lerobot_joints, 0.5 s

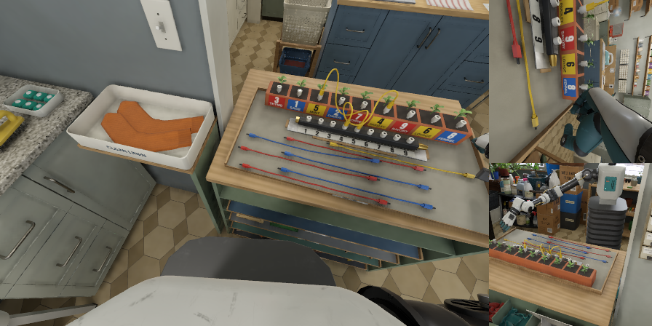R joints 13 58 70 42 -44 -39, 461 -724 104, 8 -64 -77, 97 23 -9, 11, tips 17 28 106, 17 65 108, 6 43 74, -10 40 66, -21 39 59. Torso joints 384. Base. Head 3 57. Camera 69 -3 631, 53 3 -85, 6 -100 -1
{"j1.pos": 12.8, "j2.pos": 58.2, "j3.pos": 70.4, "j4.pos": 42.0, "j5.pos": -44.2, "j6.pos": -39.4, "grip.pos": 11, "thumb_x.pos": 17.3, "thumb_y.pos": 28.4, "thumb_z.pos": 106.2, "index_x.pos": 17.5, "index_y.pos": 65.1, "index_z.pos": 107.7, "middle_x.pos": 6.5, "middle_y.pos": 43.2, "middle_z.pos": 74.3, "ring_x.pos": -10.0, "ring_y.pos": 39.9, "ring_z.pos": 66.2, "little_x.pos": -21.5, "little_y.pos": 39.3, "little_z.pos": 59.4, "t1.pos": 383.6, "forward.pos": 0.0, "left.pos": 0.0, "turn_left.pos": 0.0, "pan.pos": 3.3, "tilt.pos": 56.9}

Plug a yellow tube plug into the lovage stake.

{"j1.pos": 18.9, "j2.pos": 50.8, "j3.pos": 63.4, "j4.pos": 21.0, "j5.pos": -50.3, "j6.pos": -14.1, "grip.pos": 12, "thumb_x.pos": 17.3, "thumb_y.pos": 28.4, "thumb_z.pos": 106.3, "index_x.pos": 17.4, "index_y.pos": 64.9, "index_z.pos": 107.6, "middle_x.pos": 6.5, "middle_y.pos": 43.1, "middle_z.pos": 73.8, "ring_x.pos": -10.0, "ring_y.pos": 39.9, "ring_z.pos": 66.3, "little_x.pos": -21.2, "little_y.pos": 38.7, "little_z.pos": 58.9, "t1.pos": 383.6, "forward.pos": 0.0, "left.pos": 0.0, "turn_left.pos": 0.0, "pan.pos": 3.3, "tilt.pos": 56.9}
